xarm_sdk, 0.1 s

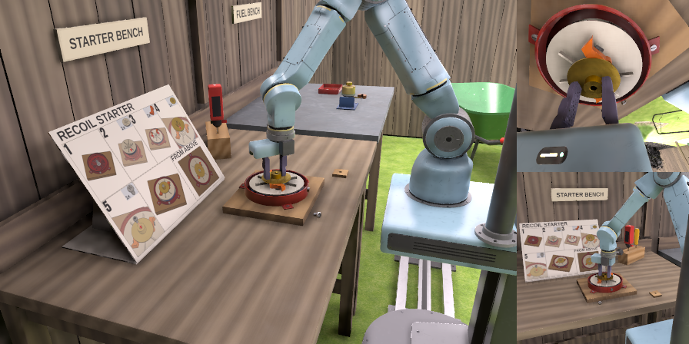R 441 187 923, 1 0 -100, -71 -70 0, 33. Base. Camera 143 1108 1351, 33 -85 -41, -94 -35 -3
arm.set_servo_cartesian([441.2, 187.0, 922.8, -179.8, -0.5, -45.4])
arm.set_gripper_position(392)
base.move(0.0, 0.0, 0.0)

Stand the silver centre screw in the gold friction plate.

arm.set_servo_cartesian([441.2, 187.0, 923.9, -179.9, -0.6, -45.4])
arm.set_gripper_position(474)
base.move(0.0, -0.1, 0.0)
